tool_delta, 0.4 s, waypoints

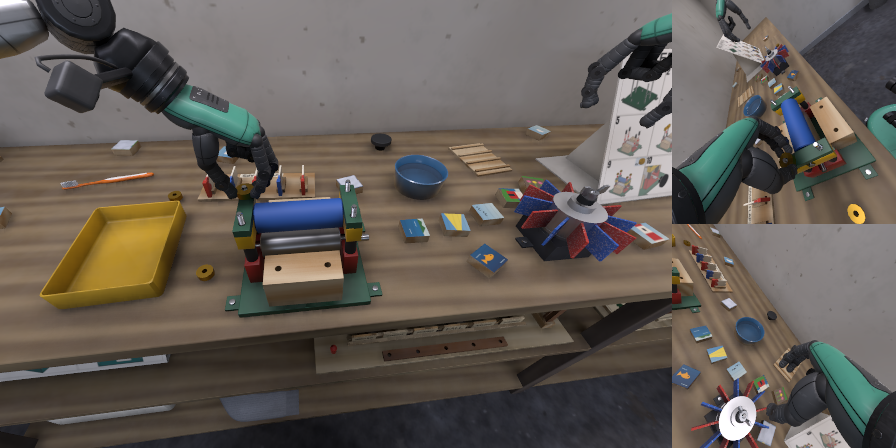R 400 150 388, 0 100 0, -53 0 85, 57, tips 15 11 125, 24 82 126, 6 83 126, -10 40 66, -21 40 59. L -126 246 313, -2 100 0, -97 -2 -22, 16, tips 18 -31 124, 24 -62 124, 6 -63 124, -10 -43 56, -22 -42 51. Base. Head -7 36. Camera 395, 2 71 70, 100 -2 0

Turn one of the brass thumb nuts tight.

R499501502500500500501t500499500m500500500r500500500l500500500 L498497500501500562485t496475489i498509497m500510496r500500500l501501500 B500500500 E499500
